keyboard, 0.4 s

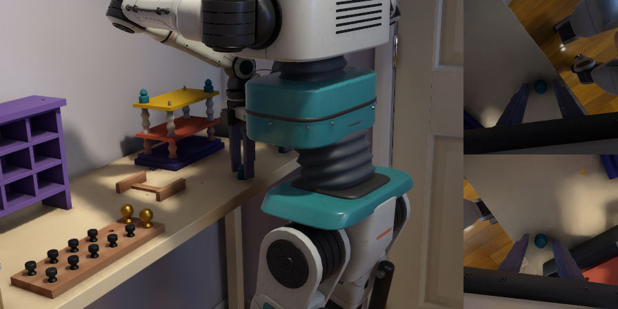R 127 487 1671, 0 100 0, -32 0 95, 51. L 9 487 1458, 0 100 0, 48 0 -88, 52. Base. Camera 510, -1 29 96, 100 4 0

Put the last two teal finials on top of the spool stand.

R> f7 x40 L> f6 x40
